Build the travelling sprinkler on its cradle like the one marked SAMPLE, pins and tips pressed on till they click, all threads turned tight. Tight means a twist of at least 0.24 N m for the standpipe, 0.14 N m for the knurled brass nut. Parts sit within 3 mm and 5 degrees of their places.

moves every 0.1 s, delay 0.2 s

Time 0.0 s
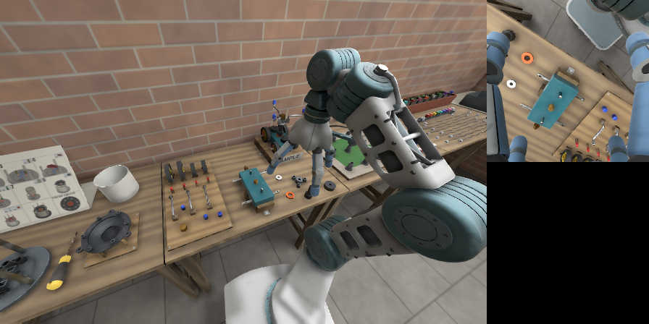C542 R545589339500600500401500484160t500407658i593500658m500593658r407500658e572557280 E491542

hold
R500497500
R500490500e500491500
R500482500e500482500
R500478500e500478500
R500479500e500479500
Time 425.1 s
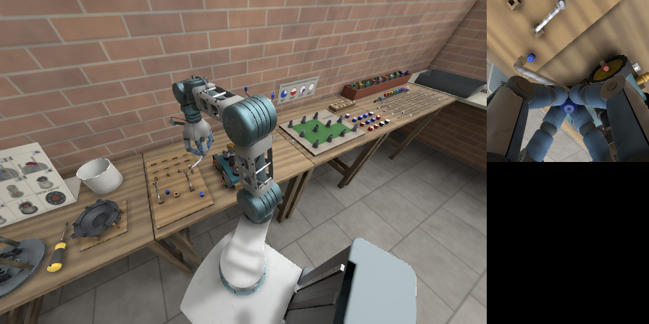C547 R458624381500600498586501552011t500486655i515500656m500516656r485500655e505554330 E446546

R537482506501524500500
R538482506500523500500
R538483507500523499500
R538483507500523499500e514499494
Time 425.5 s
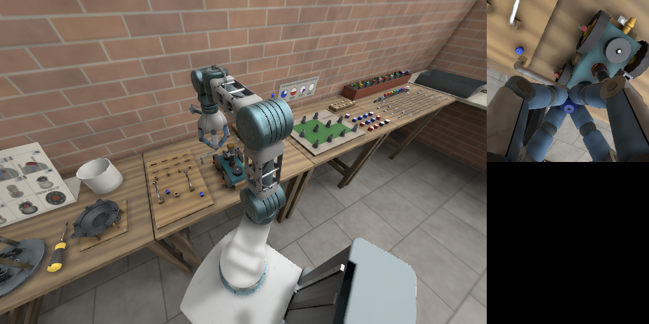C547 R474616384500600499598500517011t500486655i515500656m500516656r485500655e513553325 E446546

R539482508501521500500
R542483509501520500500
R543485511500518500500
R544489514500514500500
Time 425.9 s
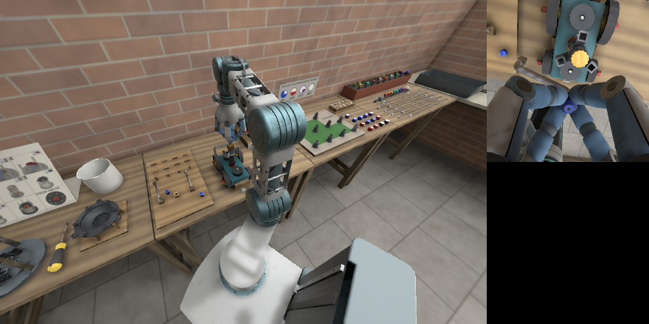C547 R491609387500600500599500485011t500486655i515500656m500516656r485500655e519553322 E446546

R544498514500512500500
R538511512500509500500
R526520509500506499500
R513520505
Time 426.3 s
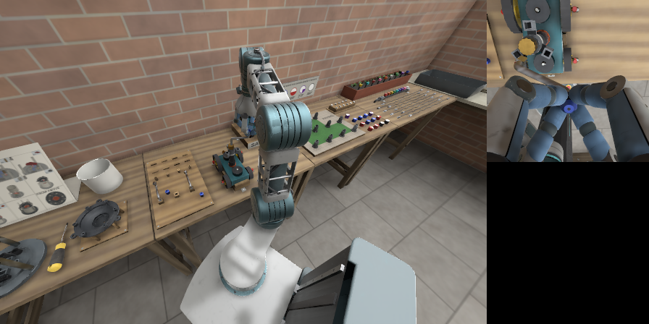C547 R509606392499600500593500464011t500486655i515500656m500516656r485500655e522553322 E446546

R504514501501501500500
R500507499
hold
hold
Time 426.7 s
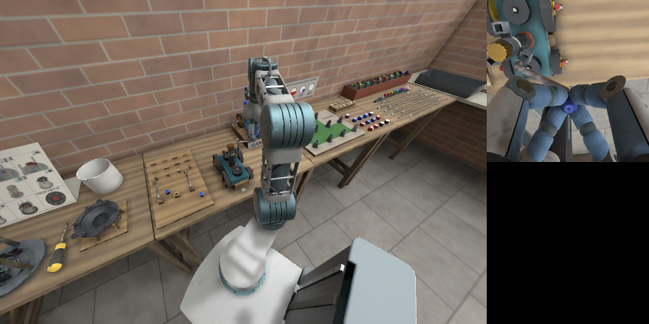C547 R515613394500600500592500460011t500486655i515500656m500516656r485500655e524553323 E446546

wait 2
R499500500
R499503500
R499505499
R499505499
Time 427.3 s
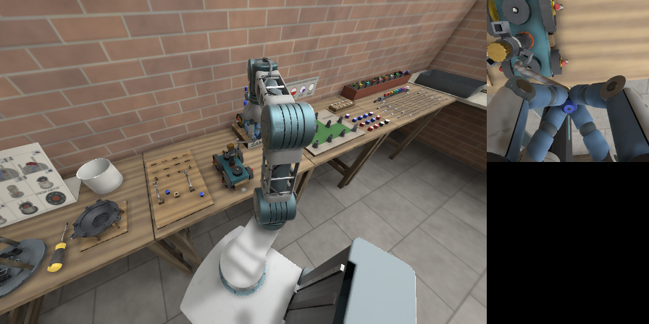C547 R515613394500600501592500460011t500486655i515500656m500516656r485500655e524553322 E446546

R500505499
R500505500
R500505500
R500505500
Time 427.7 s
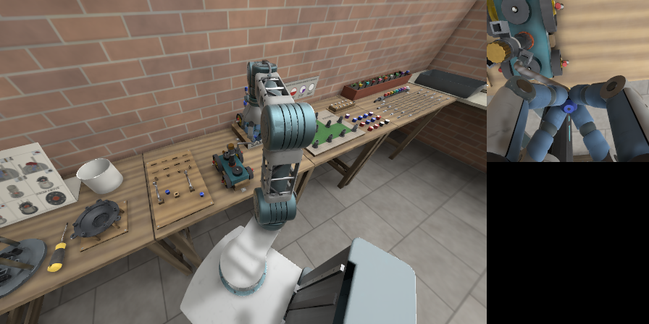C547 R514616394500600500592500460011t500486655i515500656m500516656r485500655e525553322 E446546

R500505500
R500505500
R499505500
R499505500
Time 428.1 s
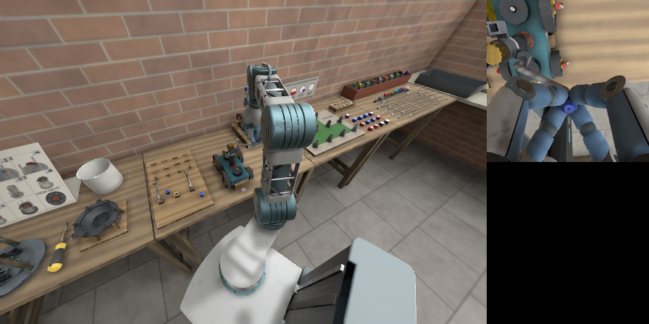C547 R514618394500600500592500461011t500486655i515500656m500516656r485500655e525553322 E446546

R499504500
R500502500
hold
hold
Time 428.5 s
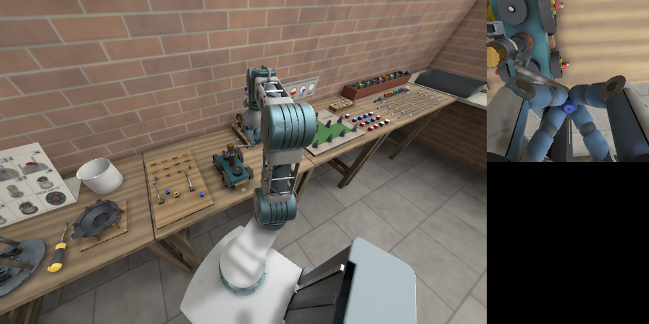C547 R514620394500600500592500460011t500486655i515500656m500516656r485500655e525553322 E446546

Rt500516490i474500483m500473483r526500483
Rt500499500i500500499m500499500r500500501
Rt500498500i502500500m500502500r498500500
Rt500496500i504500500m500504500r496500500
Rt500492500i507500500m500507499r492500499
Rt500490502i510500501m500509500r490500501
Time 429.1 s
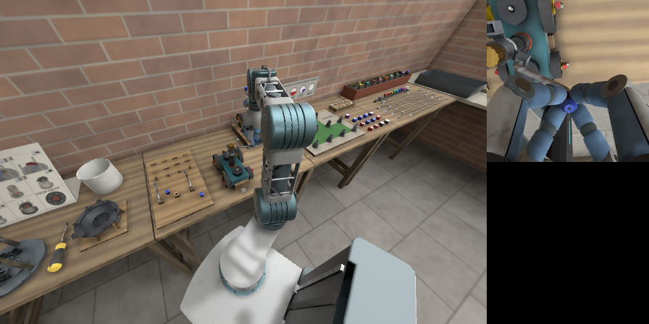C547 R514620394500600501592500460015t500484655i518500656m500518657r483500657e525553322 E446546

Ri507500501m500507501r492500501
Ri504500501m500503501
R500497500
R500491500
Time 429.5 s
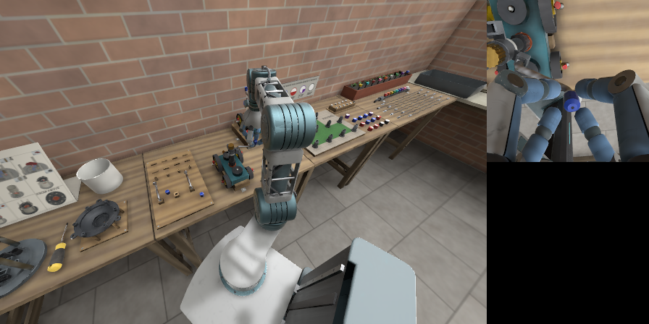C547 R514620394500600501592500461033t500474657i526500657m500527657r474500657e525553322 E446546

R497483498500499500500e501501500
R492475495499497500500e500501499
R482480489499493500500
R469495483500488500500
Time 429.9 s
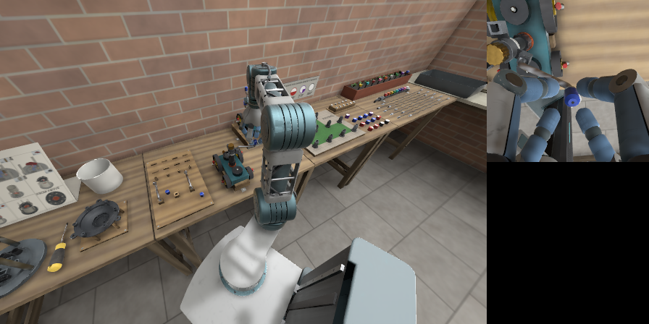C547 R514616394500600501592500461035t500473657i527500657m500527657r473500657e525553322 E446546

R462510479500484500500
R461519477500484500500
R462523478500484500500
R462525479500484500500
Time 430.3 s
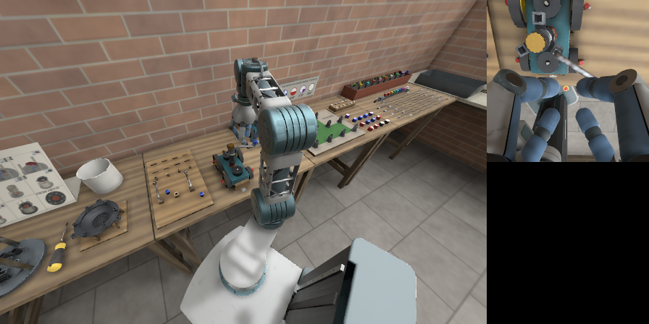C547 R502613387500600500597500476035t500473657i527500657m500527657r473500657e523553318 E446546

R463525479499484500500
R464526479499485500500
R464527479500485501500
R464527479500485501500t500499500
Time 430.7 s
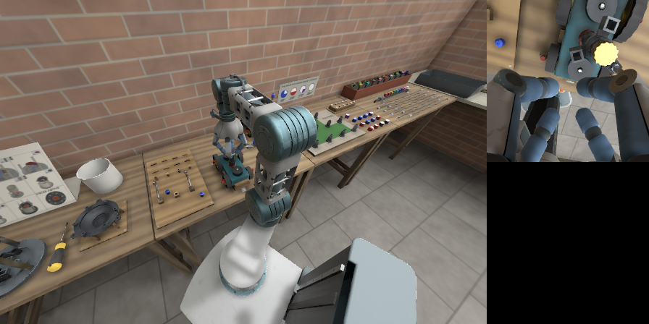C547 R486623378501600500600499500035t500473657i527500657m500527657r473500657e522553315 E446546

R464527479500485501500
R464529480500485501500
R465530480500486500500
R467532480500486500500
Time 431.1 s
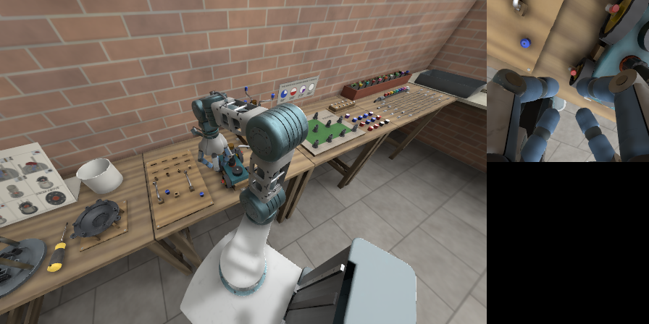C547 R471635369500600500598499522035t500473657i527500657m500527657r473500657e518553317 E446546

R470533482499487501500
R475533486499489501500
R482529490500492501500e482503513
R490521494
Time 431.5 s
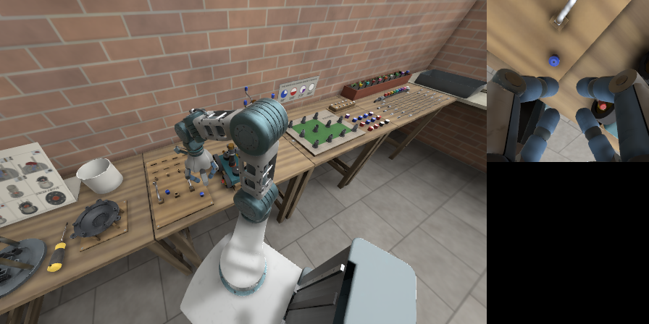C547 R457649360501600500591499542036t500472657i527500657m500527657r473500657e509553322 E446546

R498512498500499501500
R499505500
hold
hold
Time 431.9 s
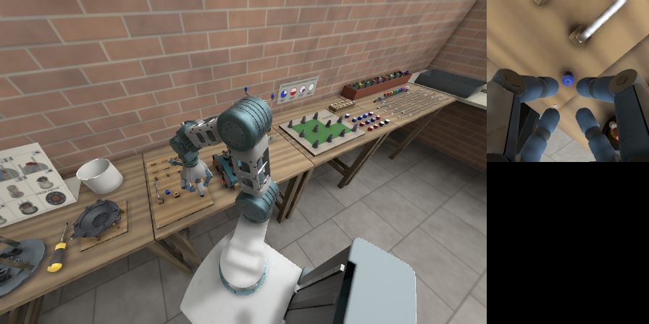C547 R451658357500600500588500548036t500472657i527500657m500527657r473500657e503554326 E446546

hold
hold
R500503500500498500500
R500508500500496500500
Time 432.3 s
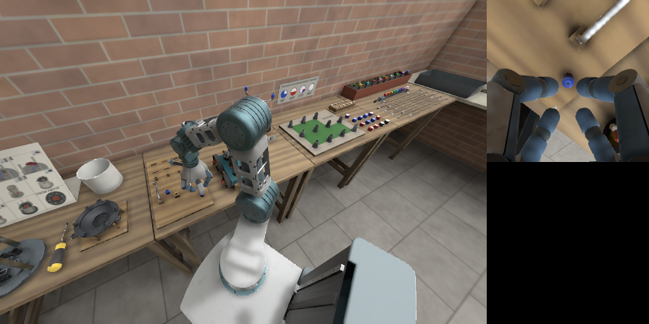C547 R451659357500600500588500548036t500472657i527500657m500527657r473500657e503554326 E446546

R500515500500492500500
R500521500500490500500
R500525500501493500500
R501525500501497500500
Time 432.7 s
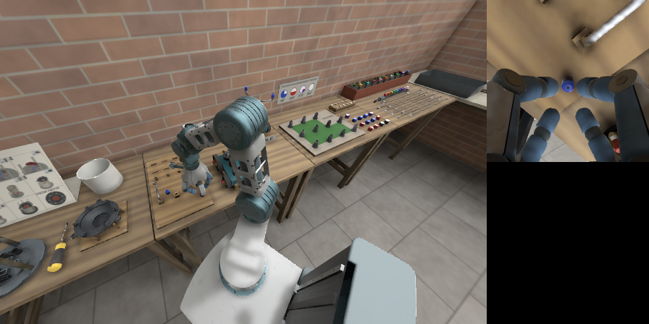C547 R451664357500600500583500556036t500472657i527500657m500527657r473500657e501555327 E446546

R500520500500499500500
R500513500
R500506500
hold
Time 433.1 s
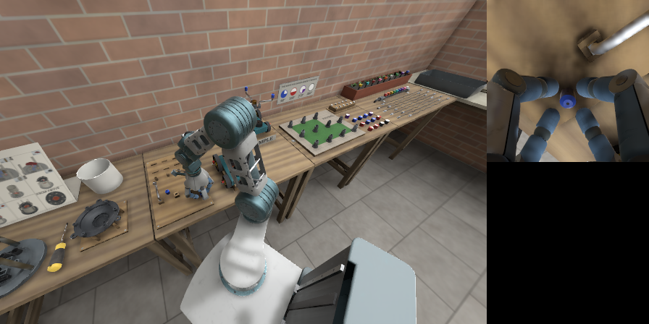C547 R451673358500600500580500559036t500472657i527500657m500527657r473500657e495556331 E446546

hold
hold
Rt500511500i489500500m500489500r510500500
hold
Rt500510500i490500500m500490500r511500500
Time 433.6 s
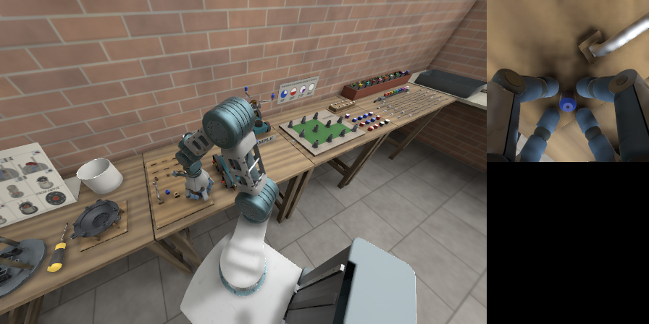C547 R451674357500600500580500559036t500472657i527500657m500527657r473500657e494557331 E446546

Rt500508496i487500494m500486494r513500494
Rt500519488i470500480m500470480r529500481
Rt500525483i462500471m500462470r537500472
Rt500523486i465500474m500464473r534500475
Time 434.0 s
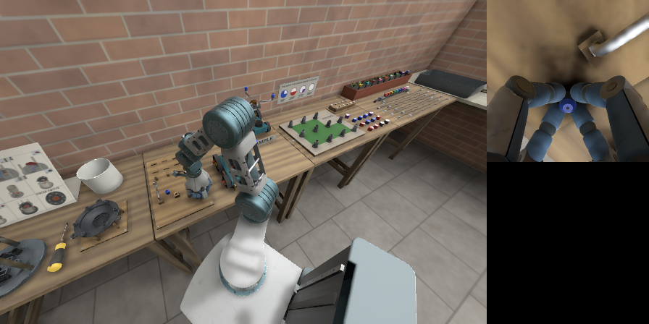C547 R451674357500600500580500559015t500483657i517500657m500517658r483500657e494557331 E446546

Rt500525484i462500470m500461469r537500471
Rt500526483i460500468m500460467r539500469
Rt500526482i460500466m500459466r539500468
Rt500527481i459500465m500458465r540500467
Rm500458464r541500466
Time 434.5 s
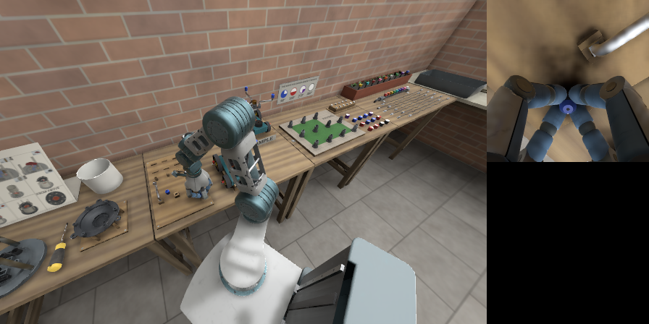C547 R451674357500600500580500559012t500485655i515500656m500515656r484500656e494557331 E446546

Rt500528480i457500462m500456461r542500464
Rr542500463
Ri457500461m500456460
Rt500529480r543500463
Ri456500461
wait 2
R499493500
R498486500500499500500
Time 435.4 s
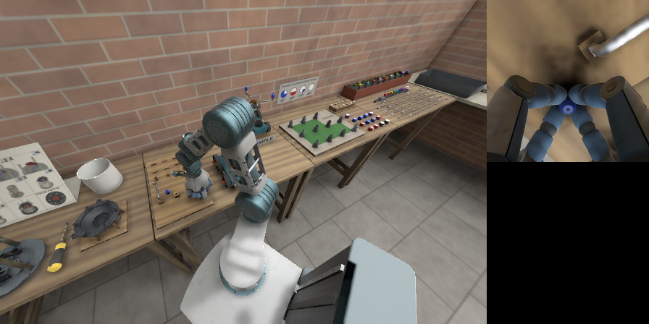C547 R451674357500600500580500559011t500485655i515500656m500515656r484500655e494557331 E446546

R492476501500496500500
R484469503500491500500
R473470504499485499500
R465475505499481499500
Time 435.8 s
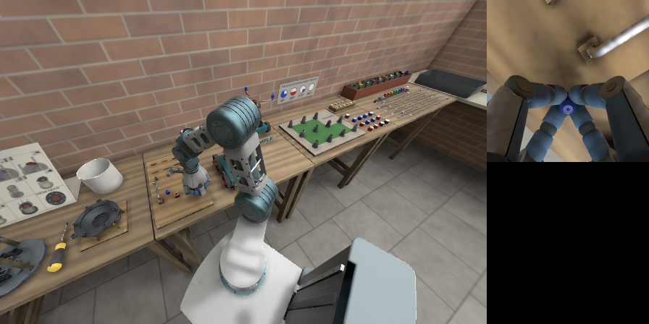C547 R449666358500600500578500563011t500485655i515500656m500515656r484500655e496556330 E446546

R460479506499479499500
R459481506499478500500
R458484506499478500500
R458486507499478500500
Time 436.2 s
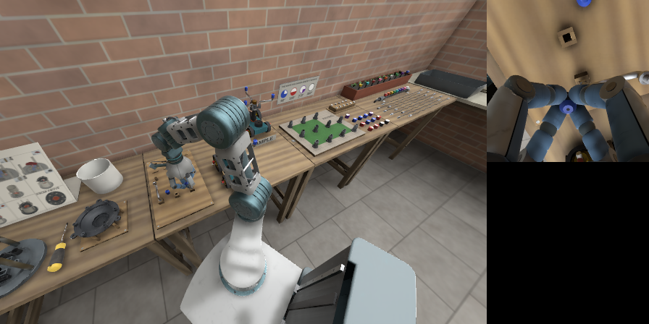C547 R434655360501600499557500582011t500485655i515500656m500515656r484500655e491556330 E446546

R457487507499477500500
R457487506499477500500
R458490506499477500500
R458494506499477500500e466516509
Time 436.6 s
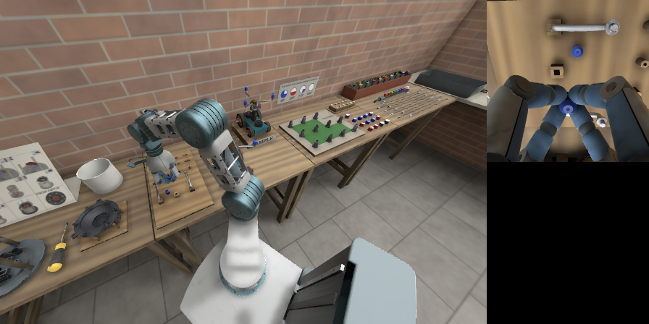C547 R416649363502600497527502596011t500485655i515500656m500515656r484500655e477559334 E446546

R461502506499479501500e467518510
R467509506499482501500e470517509
R478512504500488501500
R489512501500494501500t500528481i457500461r542500463
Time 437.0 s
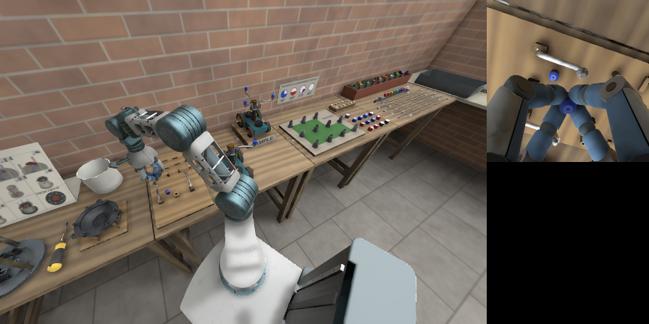C547 R399648365503600496494504600011t500485655i515500656m500515656r484500655e462565338 E446546

R497507500
hold
hold
R500500500
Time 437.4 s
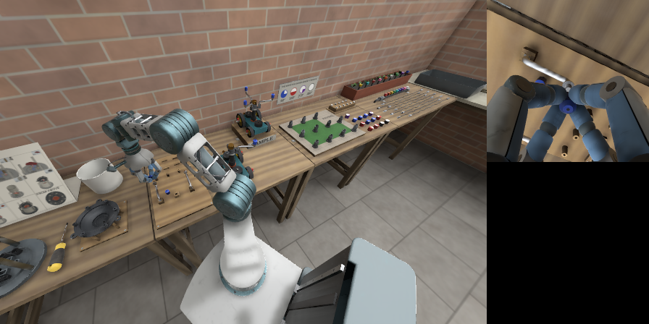C547 R394652366502600496486504599011t500485655i515500656m500515656r484500655e456569340 E446546

hold
R500502500
R500505500
R500506500
R500506500m501455459r543500463
